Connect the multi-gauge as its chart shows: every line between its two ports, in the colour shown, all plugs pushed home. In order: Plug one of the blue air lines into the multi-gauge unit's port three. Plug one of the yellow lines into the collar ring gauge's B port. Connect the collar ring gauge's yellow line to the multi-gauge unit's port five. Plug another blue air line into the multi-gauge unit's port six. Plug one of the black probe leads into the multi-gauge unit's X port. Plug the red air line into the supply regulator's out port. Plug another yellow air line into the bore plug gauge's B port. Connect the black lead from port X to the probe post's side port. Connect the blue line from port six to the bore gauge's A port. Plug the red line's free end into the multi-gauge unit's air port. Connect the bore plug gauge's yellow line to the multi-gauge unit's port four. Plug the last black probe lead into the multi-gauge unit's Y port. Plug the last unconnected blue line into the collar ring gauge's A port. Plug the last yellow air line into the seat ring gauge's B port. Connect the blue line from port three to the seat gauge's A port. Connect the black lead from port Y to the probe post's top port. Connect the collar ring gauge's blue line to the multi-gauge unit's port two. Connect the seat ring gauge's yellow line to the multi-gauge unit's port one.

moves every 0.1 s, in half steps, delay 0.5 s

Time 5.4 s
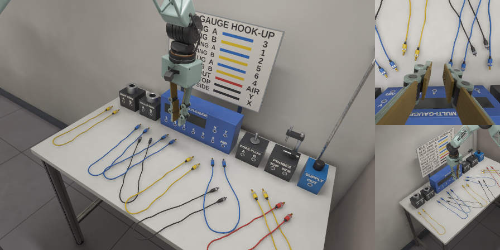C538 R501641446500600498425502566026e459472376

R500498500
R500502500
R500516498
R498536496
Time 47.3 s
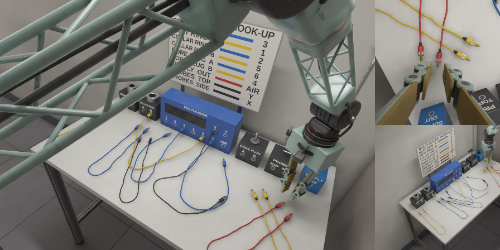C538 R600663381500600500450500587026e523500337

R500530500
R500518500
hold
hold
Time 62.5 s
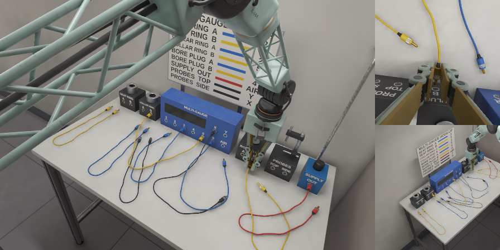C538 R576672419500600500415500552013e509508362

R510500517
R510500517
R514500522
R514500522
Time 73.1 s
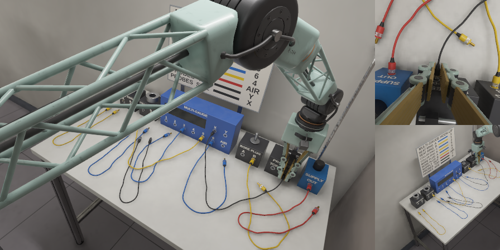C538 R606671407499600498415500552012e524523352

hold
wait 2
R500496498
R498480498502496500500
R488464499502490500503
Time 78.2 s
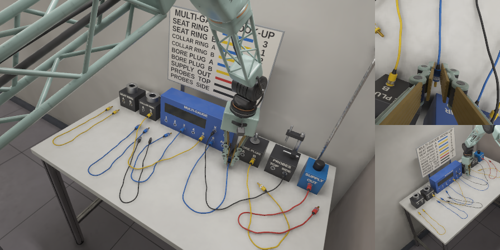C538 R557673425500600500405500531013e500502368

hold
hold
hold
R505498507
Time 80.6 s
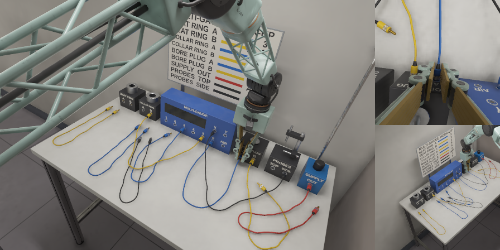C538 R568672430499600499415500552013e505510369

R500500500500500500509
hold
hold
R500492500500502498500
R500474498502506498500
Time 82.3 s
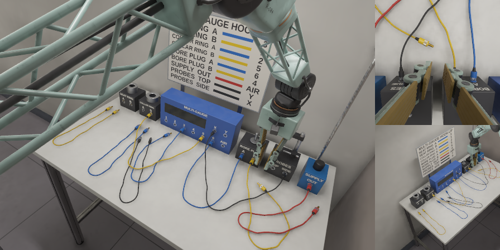C538 R588663413499600500422499563026e514506355

R580504436498510498500
R577500440498508498500
R569500445498506496500
R551500459500506496500
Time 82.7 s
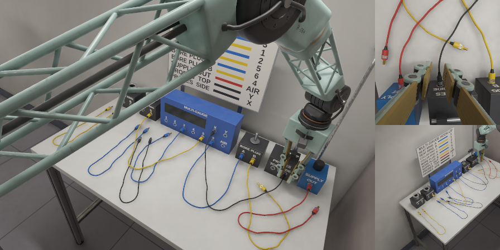C538 R605663398499600500427499568026e524512346

R531502475
R515502490
hold
hold
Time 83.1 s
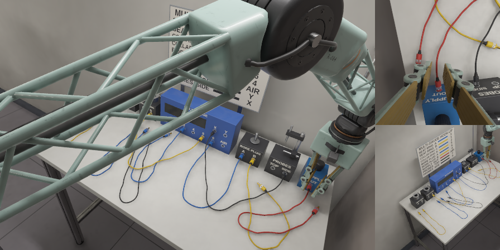C538 R623663384498600500432499573027e533520336

hold
R489514493
R479530486
R480546484
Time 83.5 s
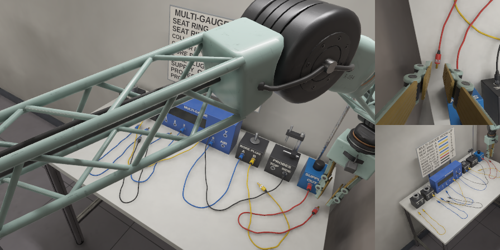C538 R630663378499600501434499575027e536524332

R485552486
R493550493
R496540498
R500528500
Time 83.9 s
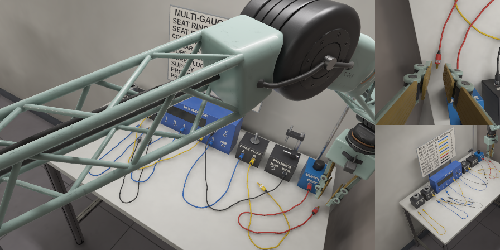C538 R630664377500600500434500575027e536523332

R500518500
hold
R500500500
R500500500500500500474
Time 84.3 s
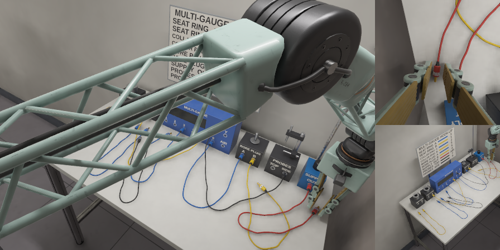C538 R626675374500600500434500575026e537526332

hold
hold
hold
hold
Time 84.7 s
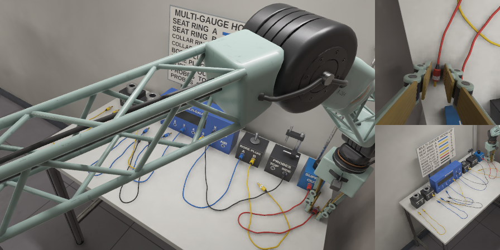C538 R626679374500600500434500575026e538529332

hold
hold
hold
R498478502500498500500
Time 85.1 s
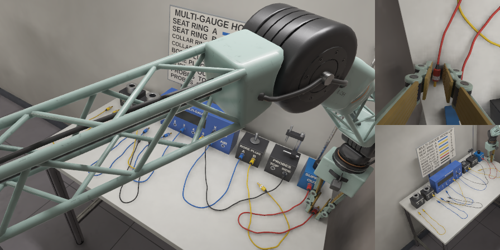C538 R626679374500600500434500575017e538529332

R494454503500496500500
R489426507500496500500
R487412513498494502500
R476402517498492504500
R465408526498492502500
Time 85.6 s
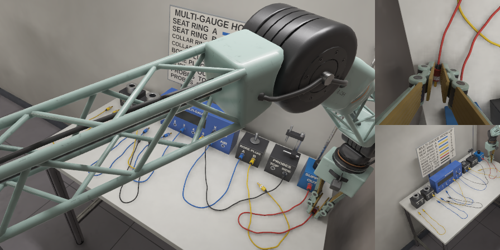C538 R626679374500600500434500575013e538529332

R443438540500492502500
R423470556500492504500
R413492561498494504500
R410496562498494502500
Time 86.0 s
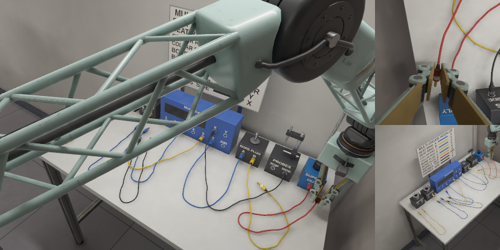C538 R624662376501600500431500572013e534517332

R410498562500492502500
R410500562500492502500
R413500561500492504500
R411498560500494504500
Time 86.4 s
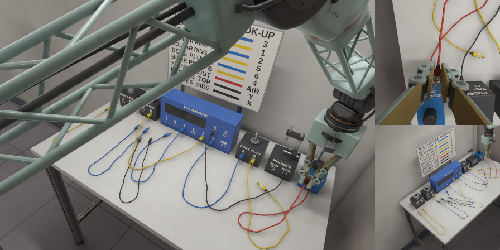C538 R610651386501600501426500568013e525502336

R413500561502494504500
R412502563502492502500
R411500560500492502500
R411498560500494502500
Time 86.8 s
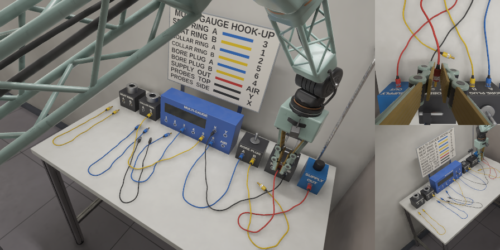C538 R591651400502600500423501564013e514494345

R411500560502494504500
R413500561502492504500
R421502558502492502500
R432508551500494502500
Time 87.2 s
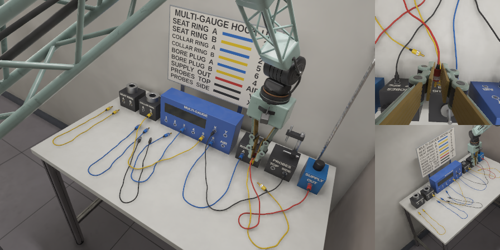C538 R571651413501600500420501559013e504489354

R456524535
R479540524502498502500
R496550514
R503550508
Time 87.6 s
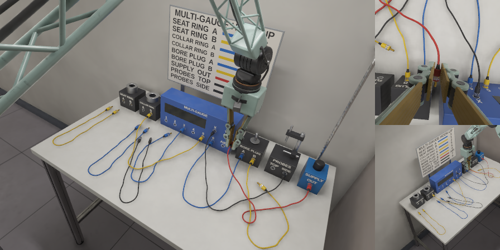C538 R552651427501600500417501555013e493486363

R507552509502498500500
R507548509
R505546509
R503538506
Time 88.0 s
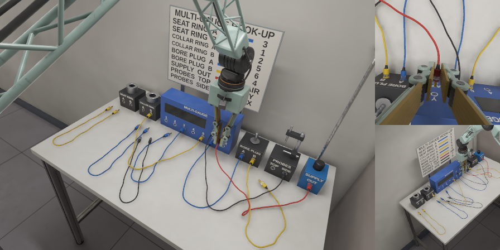C538 R544657434500600499415501553013e488489370

R502522504
hold
hold
hold
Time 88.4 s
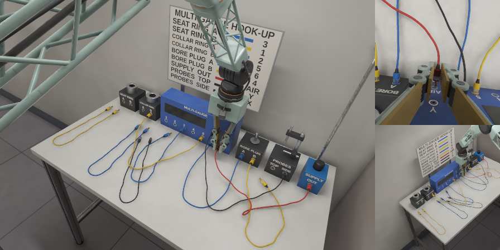C538 R545668436499600499415500552013e491498374

R504502504
R507500509
R509500511
R509500513
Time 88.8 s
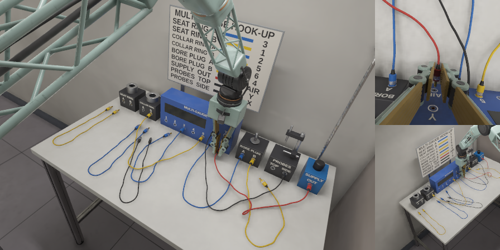C538 R545672437500600500415500552013e492502375

R508502515
R510500515
R512500517
R512500519
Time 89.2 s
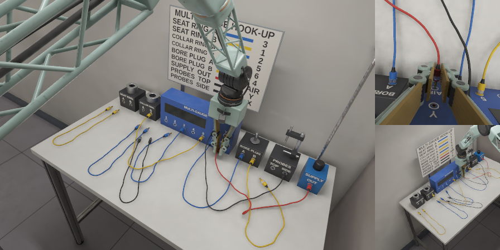C538 R547672438500600500415500552013e492502376

R514502522
R514502522
R507500511
R504500504
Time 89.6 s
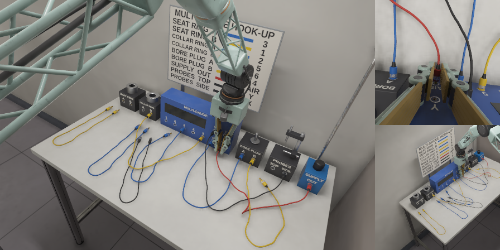C538 R548672440499600499415500552013e493505377

R504500502504500496500
hold
hold
R500500500
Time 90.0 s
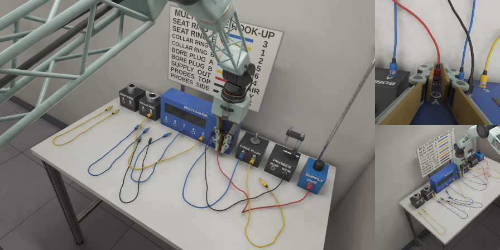C538 R549672442498600498415500552013e494508378

hold
R500500500500500500500
hold
R500500500500500500510
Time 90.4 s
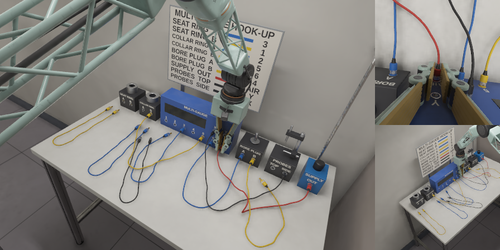C538 R549672442500600499415500552013e493506377

R500502500502500498509
hold
R500500500
R500498500
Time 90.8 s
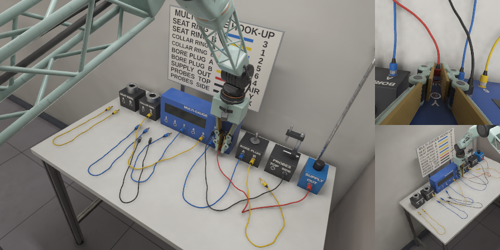C538 R549672442500600499415500552013e493506377

R500484498500498500500
R498466496500492500500
R499456488500484500500
R502464478500478500500
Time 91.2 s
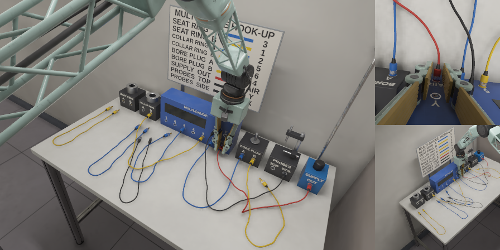C538 R549672442500600500415500552023e493506377

R507478471500472502500
R510488467498468502504
R514498467498466500500
R518502468498466500500
